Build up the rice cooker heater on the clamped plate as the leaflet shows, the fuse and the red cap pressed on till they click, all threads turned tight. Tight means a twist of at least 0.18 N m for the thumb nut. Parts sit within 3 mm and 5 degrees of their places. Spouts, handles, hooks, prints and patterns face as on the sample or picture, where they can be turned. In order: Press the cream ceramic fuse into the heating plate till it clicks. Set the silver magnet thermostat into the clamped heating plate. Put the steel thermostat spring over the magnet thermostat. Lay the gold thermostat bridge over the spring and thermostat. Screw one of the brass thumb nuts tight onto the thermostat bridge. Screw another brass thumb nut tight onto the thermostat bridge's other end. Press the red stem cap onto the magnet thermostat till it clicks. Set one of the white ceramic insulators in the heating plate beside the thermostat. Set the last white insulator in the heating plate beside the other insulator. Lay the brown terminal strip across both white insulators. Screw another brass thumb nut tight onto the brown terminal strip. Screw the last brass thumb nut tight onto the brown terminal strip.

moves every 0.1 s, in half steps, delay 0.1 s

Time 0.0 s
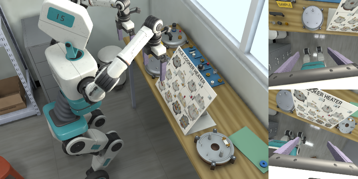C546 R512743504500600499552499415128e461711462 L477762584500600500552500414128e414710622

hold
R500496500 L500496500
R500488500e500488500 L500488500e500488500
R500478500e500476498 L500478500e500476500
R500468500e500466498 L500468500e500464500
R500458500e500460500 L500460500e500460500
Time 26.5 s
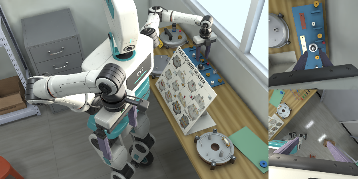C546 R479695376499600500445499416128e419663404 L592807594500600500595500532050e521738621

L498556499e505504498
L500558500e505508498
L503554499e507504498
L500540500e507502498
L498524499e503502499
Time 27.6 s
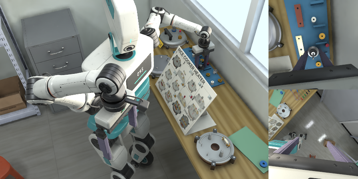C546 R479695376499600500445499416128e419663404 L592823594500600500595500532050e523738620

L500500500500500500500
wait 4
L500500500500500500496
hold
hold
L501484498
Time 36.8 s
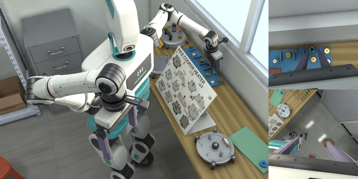C546 R479695376499600500445499416128e419663404 L611817583526596509535499406040e534733618

L502504501
hold
hold
L502508501
L504516501
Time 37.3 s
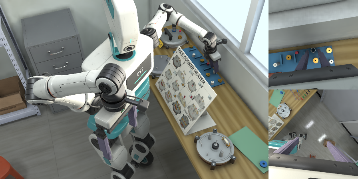C546 R479695376499600500445499416128e419663404 L612819584526596509532500405040e534733618

L505526504
L508530503e519486494
L508524503e519482494
L504514501e515488495
L503506499e507492498
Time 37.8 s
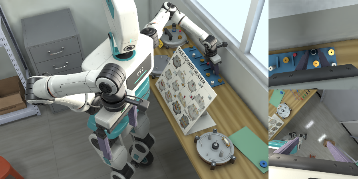C546 R479695376499600500445499416128e419662404 L613825584526596509532500405040e539729617

hold
L500500500
hold
L499500502500500500481
hold
L500500500
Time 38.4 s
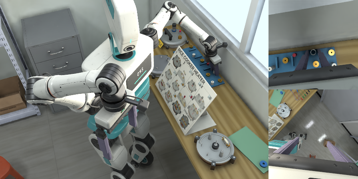C546 R479695376499600500445499416128e419663404 L613825584526596509532500405040e539729617

hold
hold
hold
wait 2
L501486496
L501470490
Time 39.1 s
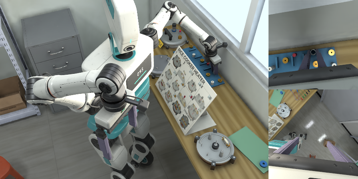C546 R479695376499600500445499416128e419663404 L613825584526596509532500405024e539729617

L503450469
L504438446
L507436426
L510442414
L510450406
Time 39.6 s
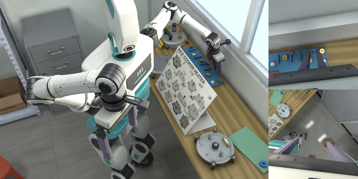C546 R479695376499600500445499416128e419663404 L615810571527596509532500405024e545728614

L509456403
L510460402
L510462402
L511466400e567474437
L509470397e565468432
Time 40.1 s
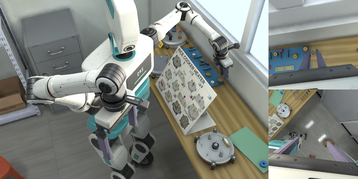C546 R479695376499600500445499416128e419662404 L617799544526596509533500405024e564722600

L509472397e560466428
L509472399e556476420
L507474398e548476419
L501480396
L495480394
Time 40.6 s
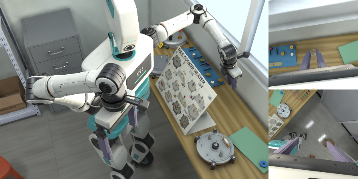C546 R479695376499600500445499416128e419663404 L619792516526596510533501405024e578715577

L489480394
L484482397
L475486398
L467490401
L460492403
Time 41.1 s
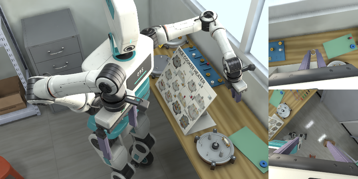C546 R479695376499600500445499416128e419663404 L615787487526596510533501405024e585712552

L453494405e499488413
L446498408
L440502413
L434508417
L433514421
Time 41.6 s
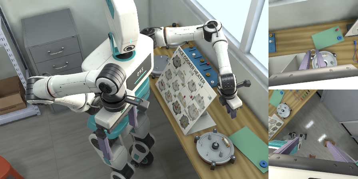C546 R479695376499600500445499416128e419663404 L600786462526596510533501405024e583711528

L433524425
L441540434
L451550446
L471548468
L490536486
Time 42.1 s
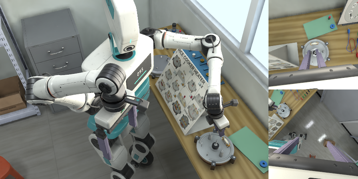C546 R479695376499600500445499416128e419663404 L584796445526596510533501405024e577717510

L499518496
L500506500
hold
hold
L500510500
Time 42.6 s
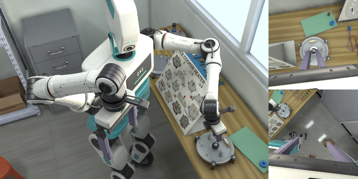C546 R479695376499600500445499416128e419663404 L584800444526596509532500405024e577718510

L500524500
L500538500
L500544500
L500544500
L501538498
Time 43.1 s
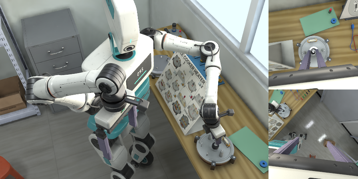C546 R479695376499600500445499416128e419663404 L584808444526596509533500405024e577723509

L500530500
L500518500
L500508500
hold
hold
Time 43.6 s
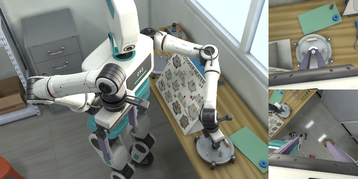C546 R479695376499600500445499416128e419663404 L584814444526596509532500405024e576726508

L500500500499500502509
hold
hold
hold
hold
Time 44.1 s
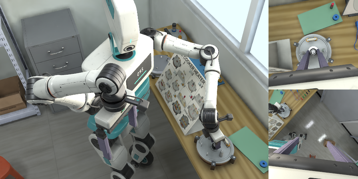C546 R479695376499600500445499416128e419663404 L584814444525596509532500405033e577726509

hold
L500484500500500500511
L501466503500498500500
L504446506499488502500
L512436513499476504500
L538450535497454508500
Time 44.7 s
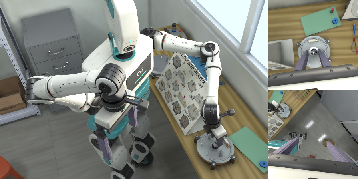C546 R479695376499600500445499416128e419663404 L585803445523597510541500409044e578721511

L564472557495436509500
L578488568492434510500
L579494571493442508500
L574498578494448506500e519496564
L568500584492450504500
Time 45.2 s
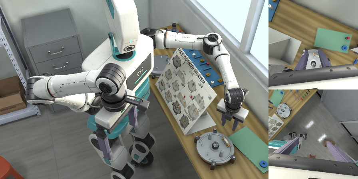C546 R479695376499600500445499416128e419663404 L604799463508599513583501445044e584720527

L556500592493452502500
L541502600493456502500
L525502602493458502500
L511502606493460502500
L495504609495462502500
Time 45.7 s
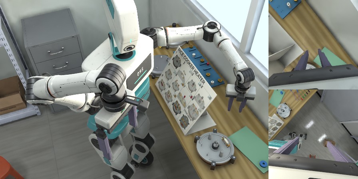C546 R479695376499600500445499416128e419663403 L614799491502600508599500484044e585720554

L482506608496464501500
L473508605496466501500
L467508603496468501500
L463508604496472501500
L459510602496474501500
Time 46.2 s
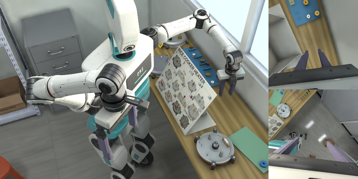C546 R479695376499600500445499416128e419663403 L607801519500600502599499516044e575722585

L459512602496474501500
L459512602497478501500
L459512602500488500500
L459514602
L459516602
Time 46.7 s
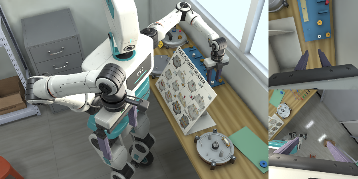C546 R479695376499600500445499416128e419663403 L596805547501600500595499531044e553725609

L459516602e405514553
L459518602e400518547
L458522600e404512536
L460526600e407502528
L460530598e410502521
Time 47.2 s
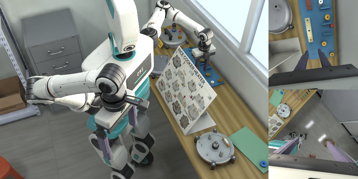C546 R479695376499600500445499416128e419662404 L584810575501600500595499530044e526728621

L462536593e423500513
L468540582e438498507
L478538556e465502502
L490530528
L497518509
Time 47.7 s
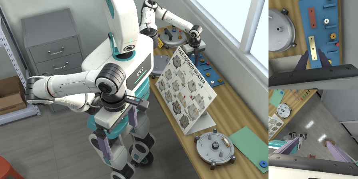C546 R479695376499600500445499416128e419663404 L577820593500600500595500530044e512728623

hold
hold
hold
L502514501500498500500
L502528501
L500530500
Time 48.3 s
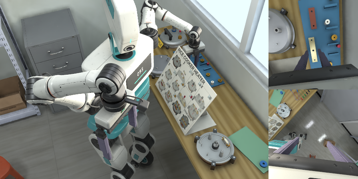C546 R479695376499600500445499416128e419663404 L577823594500600500595500531044e514728623

L500524500
hold
L500504500
hold
hold
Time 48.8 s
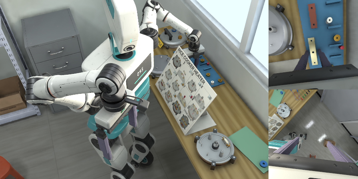C546 R479695376499600500445499416128e419663404 L577827594500600500595500531044e515728623

L500500500500500500480
hold
hold
L500500500
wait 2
L501484496500500500495
L504468489e498502499
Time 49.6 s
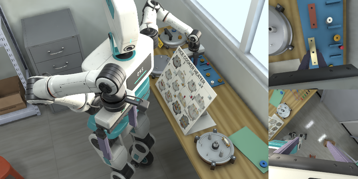C546 R479695376499600500445499416128e419663404 L577827593500600500595500531028e515728623

L513452464e509504499
L524442439e533500497
L534444419e560498492
L537454409499500502500e578502485
L541464404e588498479
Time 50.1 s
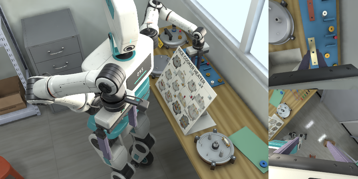C546 R479695376499600500445499416128e419663404 L583813579500600500595500531027e526729621

L540472400e593494472
L538474399
L541476398
L543482398
L541484398
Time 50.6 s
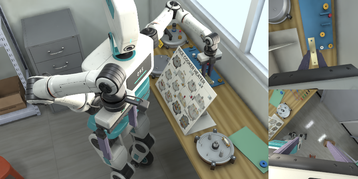C546 R479695376499600500445499416128e419663404 L594806551500600500595500531027e553725609

L541484398
L541486398
L541488398
L541488398e564484410
L541490398e557484406
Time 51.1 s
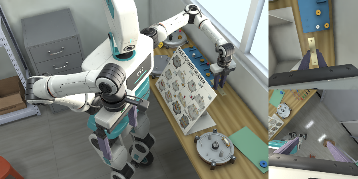C546 R479695376499600499445499416128e419663404 L605802523499600500595501531027e574722587

L539490397499498497500e550488403
L532492394e539490403
L526494392
L516492391
L504492389
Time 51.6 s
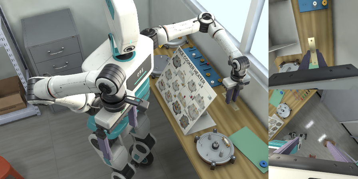C546 R479695376499600500445499416128e419663404 L614800494500600501595500532027e585719559

L490498392
L477498394
L457496400
L442498407
L430500417
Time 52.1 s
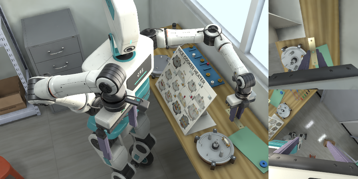C546 R479695376499600500445499416128e419663404 L607799465500600500595500532027e585720534

L421502425
L419504430
L425504437
L444506454
L465508473
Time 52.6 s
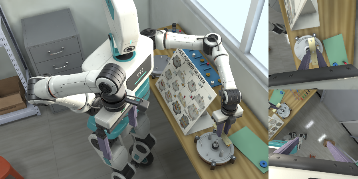C546 R479695376499600500445499416128e419663404 L587800446501600500595499532027e581721519

L485506488
hold
hold
Re501494509 L501506498502500501500
L501516498
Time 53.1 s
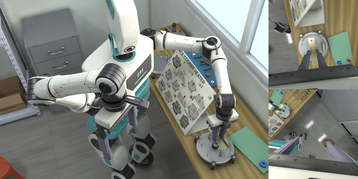C546 R479695376499600500445499416128e420663405 L584801444500600500595500532027e581721517

L500522500
L500522500
L500520500
L500522500
L500520500
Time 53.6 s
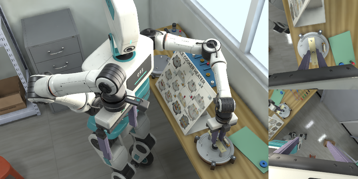C546 R479695376499600500445499416128e420663405 L584807444500600501595500532027e580725516

L500516500
hold
L500502500
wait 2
L500500500500500500510
hold
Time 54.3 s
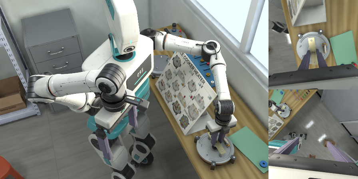C546 R479695376499600500445499416128e419663405 L584810443500600501595500532027e580726516

hold
hold
hold
hold
L500486500500500500506
L503470503
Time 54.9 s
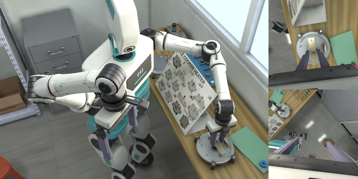C546 R479695376499600500445499416128e419663405 L584809444500600501595500532043e580725516

L521456518500496500500
L540454536500492500500
L560468553500490500500
L572484566500490500500
L575494576502492501500
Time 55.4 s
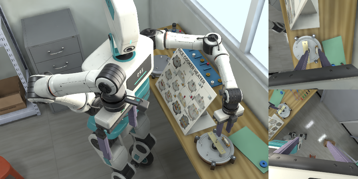C546 R479695376499600500445499416128e419663405 L596800454500600500592500539043e584721528

L571498581502492501500
L562500588500492500500
L551502595500492500500
L538504601500494500500
L527506603500494500500e495496592
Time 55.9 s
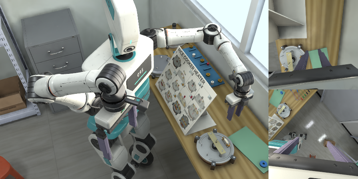C546 R479695376499600500445499416128e419663405 L611800479500600500589500545043e586721549

L515506605500492500500e489492590
L506506606502492501500
L498508606502494501500
L494510606500494500500
L487512606500494500500
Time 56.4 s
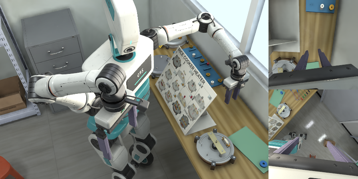C546 R479695376499600500445499416128e420663405 L613802508500600500586500551043e580721575

L484512605502494501500
L484512605502494501500
L483514607502492501500
L481516606500492500500
L482516604500494500500
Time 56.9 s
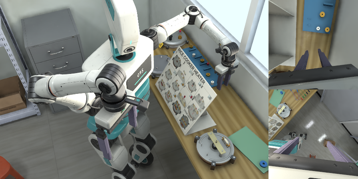C546 R479695376499600500445499416128e420663405 L608805537500600500583500556043e565725598

L482518604501494503500
L482522604501492503500
L482526602500492500500
L483528600500492500500
L483534594502492501500
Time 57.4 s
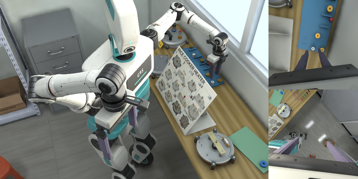C546 R479695376499600500445499416128e420663405 L603812566500600499579501562043e547728613

L485540582502492501500
L490538556500492500500
L496528528
L499516510
hold
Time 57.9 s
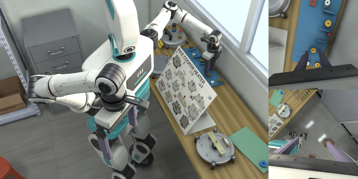C546 R479695376499600500445499416128e420663405 L601820579500600499575501566043e541728616

hold
hold
Re492490497 L502514501500498500500e513484494
L502528501e515484493
L500530500
L498524499
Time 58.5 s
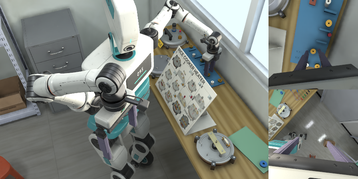C546 R479695376499600500445499416128e419662405 L601824579499600500575501566043e543726615

L500512500501500498500
hold
hold
L500500500500500500478
hold
hold
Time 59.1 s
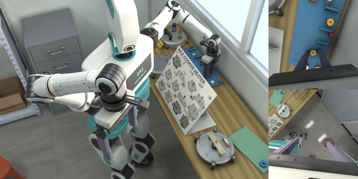C546 R479695376499600500445499416128e419662405 L601826579500600500575500566043e544726615

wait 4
L500498500500500500495
hold
hold
hold
L499488496
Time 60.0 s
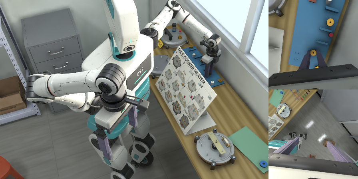C546 R479695376499600500445499416128e419662405 L601826579500600500575500566026e544726615

L500472487
L503452467
L504438446
L505436427
L507442415
